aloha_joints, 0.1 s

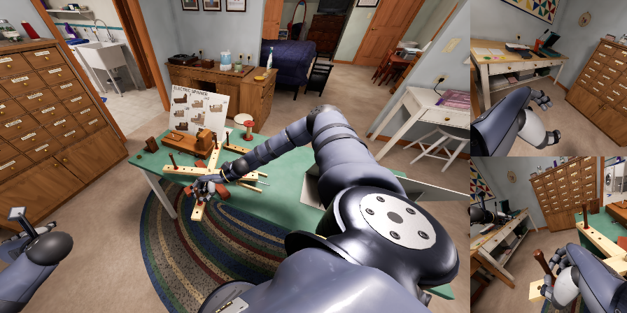R joints 85 53 -130 101 -149 -19 -77, 459 -111 103, -31 76 -57, 93 38 -1, 2, tips 18 34 106, 19 56 108, 7 45 65, -10 42 57, -21 41 52. L joints 39 46 -57 104 -7 -91 157, 617 339 159, 82 0 -57, 0 -100 0, 49, tips 15 -15 124, 24 -78 126, 6 -78 125, -10 -40 66, -21 -39 59. Torso joints 747. Base. Head -36 45. Camera 116 -48 661, 57 -41 -71, -59 -81 0
[0.673, 0.809, -0.992, 1.824, -0.117, -1.581, 2.744, 0.51, 0.015, -0.015, 0.124, 0.024, -0.078, 0.126, 0.006, -0.078, 0.125, -0.010, -0.040, 0.066, -0.021, -0.039, 0.059, 1.480, 0.922, -2.270, 1.758, -2.594, -0.336, -1.342, 0.02, 0.018, 0.034, 0.106, 0.019, 0.056, 0.108, 0.007, 0.045, 0.065, -0.010, 0.042, 0.057, -0.021, 0.041, 0.052, 0.747, 0.000, 0.000, 0.000, -0.627, 0.786]

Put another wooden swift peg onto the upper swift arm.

[0.673, 0.810, -0.992, 1.824, -0.117, -1.581, 2.745, 0.50, 0.015, -0.014, 0.124, 0.024, -0.079, 0.126, 0.006, -0.078, 0.125, -0.010, -0.040, 0.065, -0.021, -0.039, 0.059, 1.462, 0.923, -2.262, 1.751, -2.592, -0.338, -1.353, 0.00, 0.018, 0.035, 0.105, 0.020, 0.051, 0.106, 0.007, 0.045, 0.065, -0.010, 0.041, 0.058, -0.021, 0.041, 0.052, 0.747, 0.000, 0.000, 0.000, -0.625, 0.786]
